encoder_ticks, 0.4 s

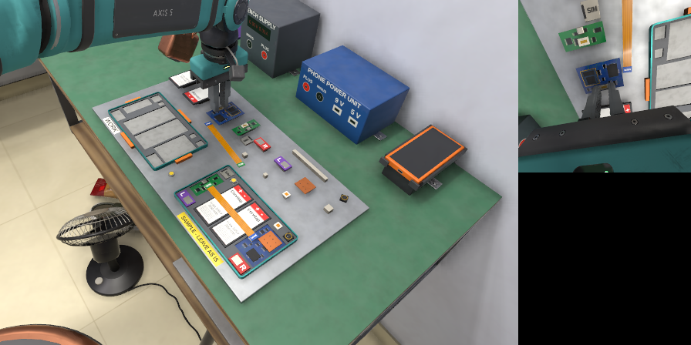R joints -39 12 97 0 71 -69, 613 441 30, 0 0 -100, -95 -30 0, 15. Camera 409 -185 561, 30 59 -75, 93 -37 8
1608,2187,3148,2047,2854,1266,15

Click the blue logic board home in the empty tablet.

1607,2179,3144,2047,2867,1268,12
